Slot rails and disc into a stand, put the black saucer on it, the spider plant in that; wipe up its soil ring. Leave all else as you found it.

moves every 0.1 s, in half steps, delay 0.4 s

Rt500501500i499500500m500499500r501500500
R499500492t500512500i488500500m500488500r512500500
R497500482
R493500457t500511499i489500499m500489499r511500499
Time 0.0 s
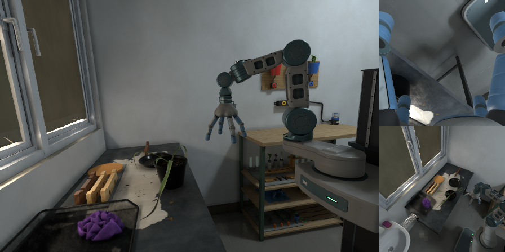C510 R543554471500600500515500401161t500407658i593500658m500593658r407500658e608469447

R490500433t500510499i490500499m500490499r510500499
R486500406t500511500i489500500m500489500r511500500
R482500386t500513500i488500500m500488500r512500500
R480500377t500513500i488500500m500488500r512500500
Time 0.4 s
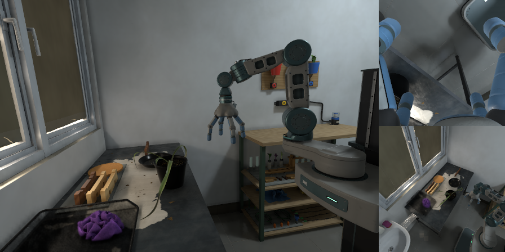C510 R542554466500600500515500401144t500419658i582500658m500582658r418500658e608469446

R480500371t500512500i488500500m500488500r512500500
R481500372t500512500i488500500m500488500r512500500
R481500372t500512500i488500500m500488500r512500500
R482500384t500512500i488500500m500488500r512500500
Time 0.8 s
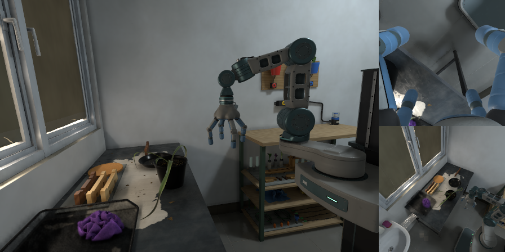C510 R539554448500600501515501401120t500432657i571500658m500571658r429500658e609469442

R484500399t500512500i488500500m500488500r512500500
R488500426t500512500i488500500m500488500r512500500
R492500451t500512500i488500500m500488500r512500500
R495500475t500511500i488500500m500488500r512500500
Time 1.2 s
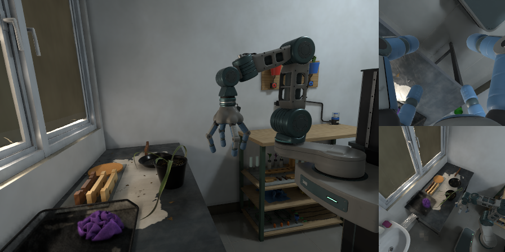C510 R535554418500600501515501401088t500449657i555500658m500555658r445500658e602469436

Rt500505500i488500500m500488500r512500500
R500498500t500504500i494500500m500494500r506500500
Rt500501500i499500500m500499500r501500500
Rt500506498i493500497m500493497r507500497
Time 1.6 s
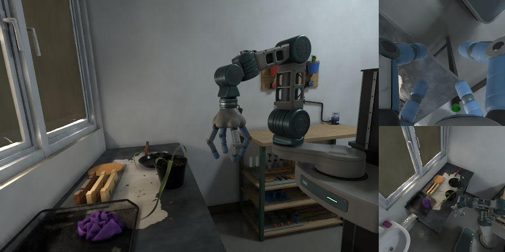C510 R533554406500600500515500401059t500463657i541500658m500541658r459500658e597469432

Rt500501499i497500499m500497499r503500499
R500490500t500504499i492500498m500491498r509500498e499488504
R500472500t500506498i489500496m500489496r511500496e499472504
R500456500t500507498i488500496m500488496r512500496e500460503
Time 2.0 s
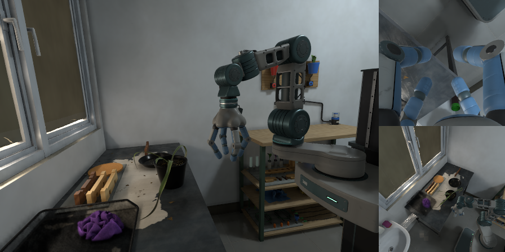C510 R533554406500600500515500401050t500466657i535500658m500535658r465500658e597469432

R500450500t500496502i505500502m500506502r494500502e502458501
R500450500e502458501
R500458500e500458500
R500472500e497460497
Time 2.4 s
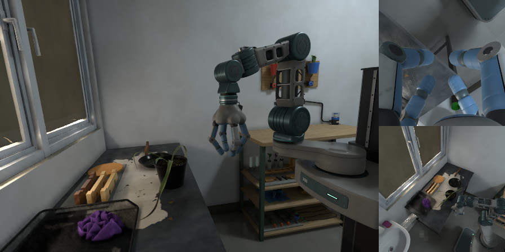C510 R533549406500600500515500401030t500474655i524500654m500523654r477500654e597464433

R500490500t500499500
hold
hold
hold
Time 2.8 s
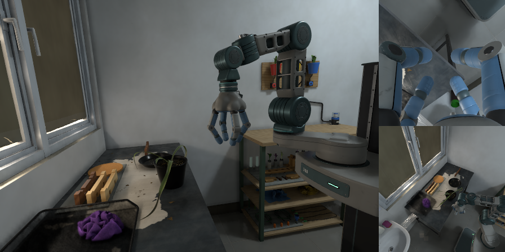C510 R533541406500600500515500401046t500468658i532500657m500532657r468500657e597457433

hold
hold
B500500497
B500500492
B500500485
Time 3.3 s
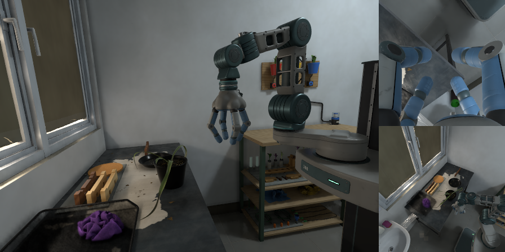C510 R533540406500600500515500401047t500467658i532500657m500533657r467500657e597455433

B500500477
B500500470
B500500464
B500500459
B500500453
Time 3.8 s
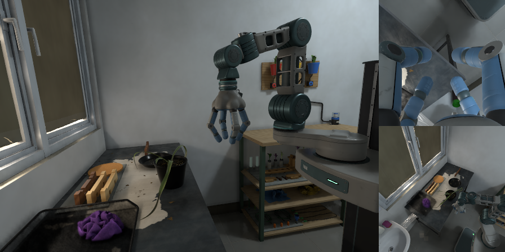C510 R533540408500600500513500401047t500467658i532500657m500533657r467500657e597455434

R500500503 B500500448
B500500443
B500500438
B500500433
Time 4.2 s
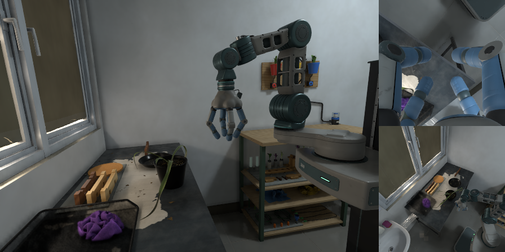C510 R534540422500600500501500400047t500467658i532500657m500533657r467500657e601455440

B500500429
B500500425
B500500422
B500500420
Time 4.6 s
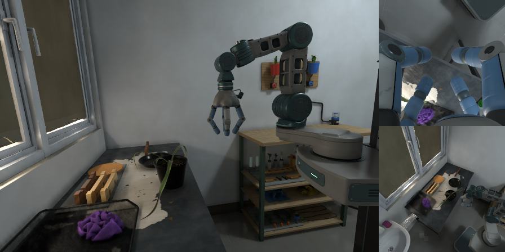C510 R538540442500600500483500401047t500467658i532500657m500533657r467500657e608455447

B500500418
B500500416
B500500415
B500500415
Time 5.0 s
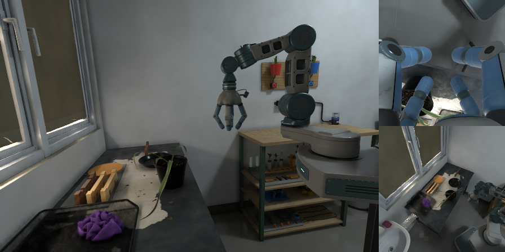C510 R548540465500600500461500408047t500467658i532500657m500533657r467500657e618455454

B500500415
B500500416
B500500417
B500500419
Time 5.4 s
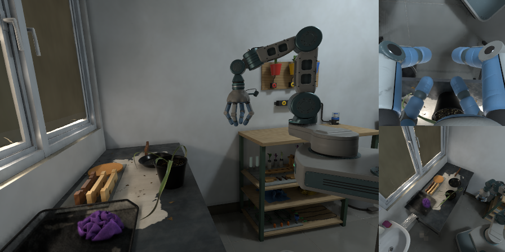C510 R566540487500600500439500421047t500467658i532500657m500533657r467500657e631455459

B500500422
B500500425
B500500428
B500500432
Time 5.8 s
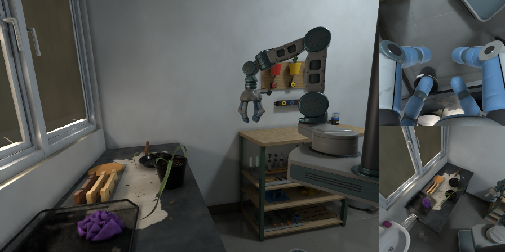C510 R588540504500600500421500438047t500467658i532500657m500533657r467500657e644455461

B500500437
B500500442
B500500447
B500500452
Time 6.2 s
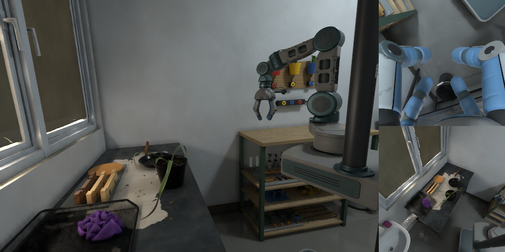C510 R611540514500600500409500458047t500467658i532500657m500533657r467500657e655455460

B500500458
B500500464
B500500471
B500500477
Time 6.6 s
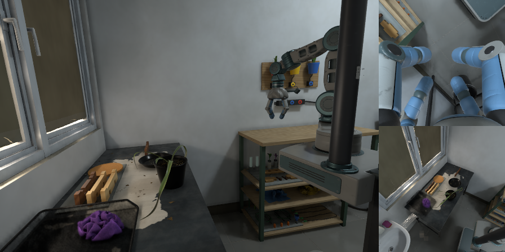C510 R627540518500600500404500472047t500467658i532500657m500533657r467500657e662455458

R497500500 B500500484
B500500491
B501500498
B505500505
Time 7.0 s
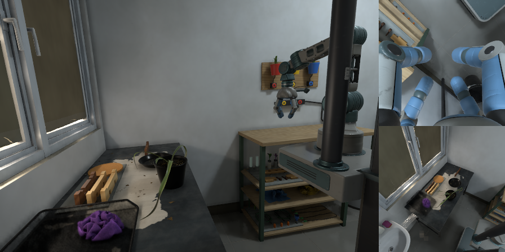C510 R641540519500600500401500484047t500467658i532500657m500533657r467500657e668455455

B511500513
B519500523
R499500502 B526501531
B533501539
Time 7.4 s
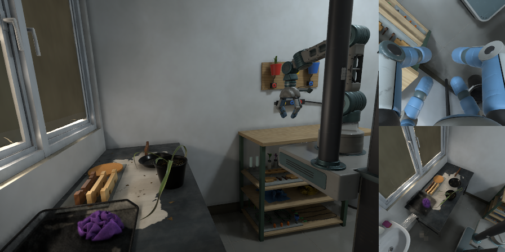C510 R643540519500600500401500486047t500467658i532500657m500533657r467500657e669455455

R497500500 B540502545
B546502551
B551503557
B556503562
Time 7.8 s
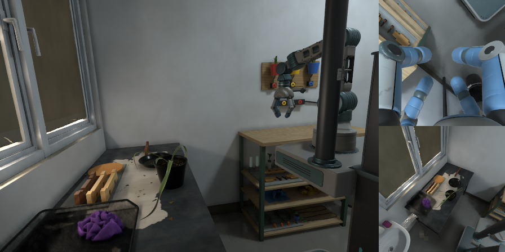C510 R635540526500600500402500480047t500467658i532500657m500533657r467500657e665455464

R497500500 B560504568
B564504571
R497500500500498500500 B567505575
B569505577
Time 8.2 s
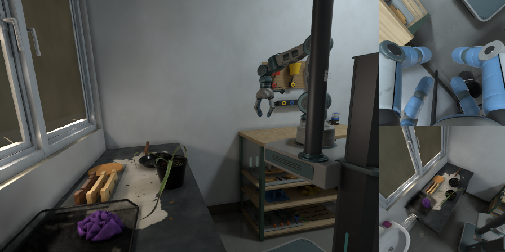C510 R609540545500600500407500463047t500467658i532500657m500533657r467500657e647455492

B570506579
B572506578
B572506578
B571505577
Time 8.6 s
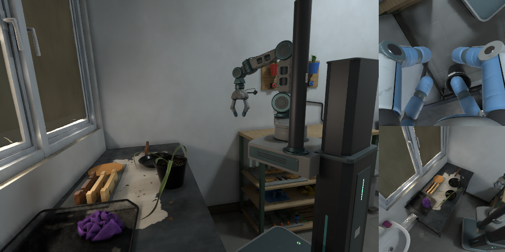C510 R572540561500600500418500443047t500467658i532500657m500533657r467500657e620455519

B569505576
B567505575
B564505572
B560505567
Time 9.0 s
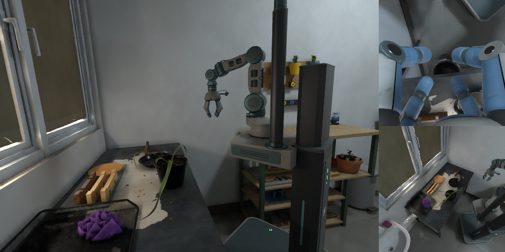C510 R534540569500600500432500427047t500467658i532500657m500533657r467500657e595455535

B556504561
B551504555
B546503549
R503500500 B540503542
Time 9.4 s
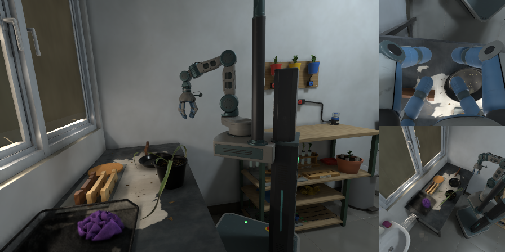C510 R493540568500600500451500413047t500467658i532500657m500533657r467500657e560455549

B533502534
B526502527
B519501518
R502498501500502500500 B512501510
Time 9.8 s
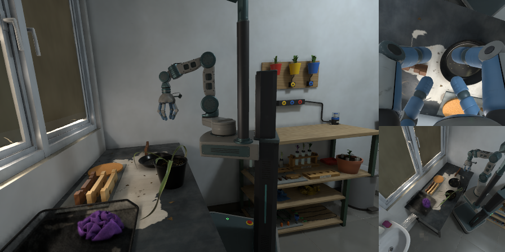C510 R461540561500600500468500405047t500467658i532500657m500533657r467500657e530455554

B505501504
B501501511
B500501528
B500501548
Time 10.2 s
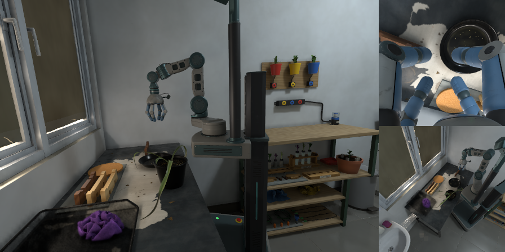C510 R445540555500600500477500403047t500467658i532500657m500533657r467500657e515455555

B500501558
R500500497 B499501557
B499501547
B500501531
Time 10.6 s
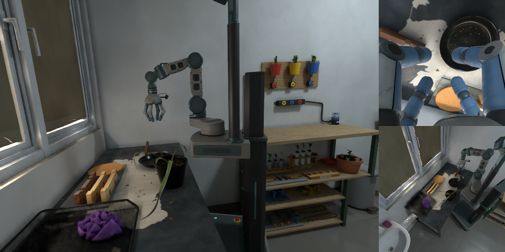C510 R442540550500600500481500402047t500467658i532500657m500533657r467500657e511455553

hold
R500500503
R502500504
hold
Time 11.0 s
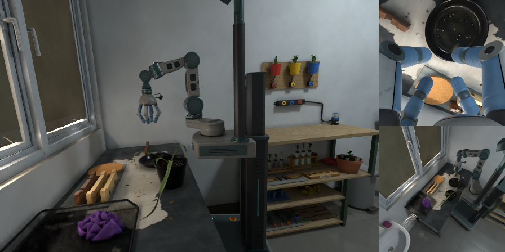C510 R438540534500600500495500400047t500467658i532500657m500533657r467500657e506455548

hold
hold
R495504490500502500500 B500500500
R486510477500504500500
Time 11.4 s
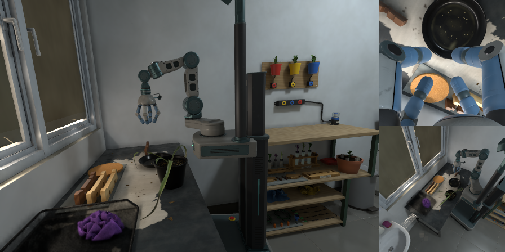C510 R438540532500600500497500400047t500467658i532500657m500533657r467500657e506455547

R470518455500508500500
R456526438500510500500
R445534417500514500500
R435538404500516500500
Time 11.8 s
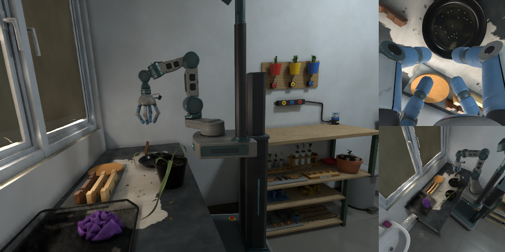C510 R437541531500600500496500400047t500467658i532500657m500533657r467500657e504455546

R430540397500518500500
R430542397499518502500
R433542397500518503500
R432542396500516503500
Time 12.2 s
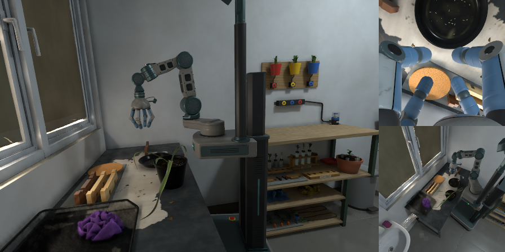C510 R428547517501600500488500401047t500467658i533500657m500533657r467500657e488456537

R430542394499516502500
R430542397499518502500
R430542397499518502500
R430542397500518503500
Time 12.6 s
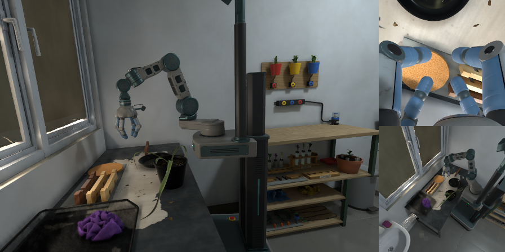C510 R415554498501600500476501403047t500467658i533500657m500533657r467500657e474459526

R430542397500518503500
R430542397499518502500
R430542397499518502500
R431542400499516504500
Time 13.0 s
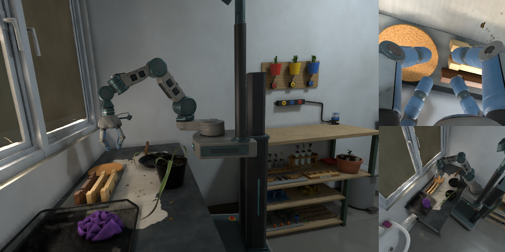C510 R398564474501600500463501407047t500467658i533500657m500533657r467500657e453472504

R438536409499514504500
R448528426499514502500
R462520449499510502500
R477514469
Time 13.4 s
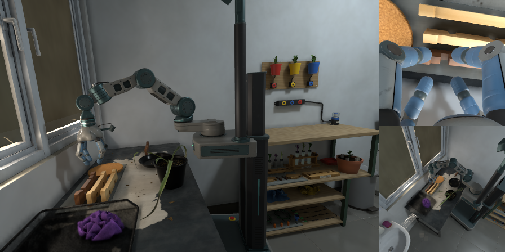C510 R384573452501600501451501413047t500467658i533500657m500533657r467500657e441489485

R491504486500502503500
hold
hold
hold
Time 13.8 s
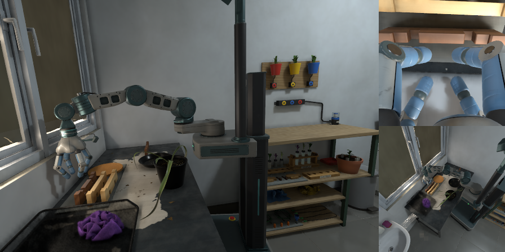C510 R375579438501600500444501417047t500467658i533500657m500533657r467500657e436505473

hold
R507506504t500503499i497500499m500497499r503500499
R518512507t500509497i487500496m500487496r513500496
R534522516t500504499i495500499m500495499r505500499
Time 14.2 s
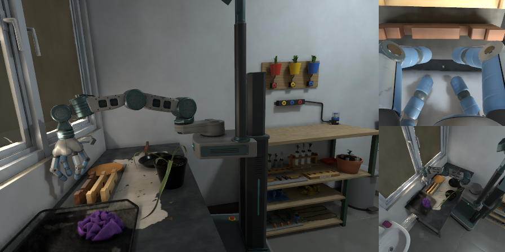C510 R374579437500600500443500418047t500467658i533500657m500533657r467500657e436506473

R547530522t500509497i486500495m500486495r514500495e520454535
R541536520t500500501i499500500m500499500r501500500
R524540513498502499500t500497502i506500503m500505503r495500503
R510538504i509500504m500509504r491500504
